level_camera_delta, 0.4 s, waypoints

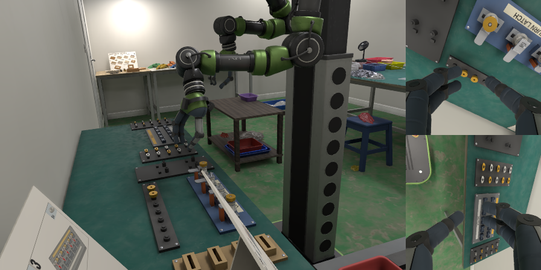R 52 201 1297, -42 88 -22, -78 -48 -40, 26, tips 0 -22 145, 12 21 147, -12 21 147. L -71 302 855, -30 95 -5, 64 16 -75, 33, tips 0 25 146, 12 -24 147, -12 -24 147. Base. Camera 450, -2 31 95, 100 6 0

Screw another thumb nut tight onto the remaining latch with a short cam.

R500500500500500500499i500500500m500500500 L475495482529406517499t500501500i500500500m500500500 B500500500
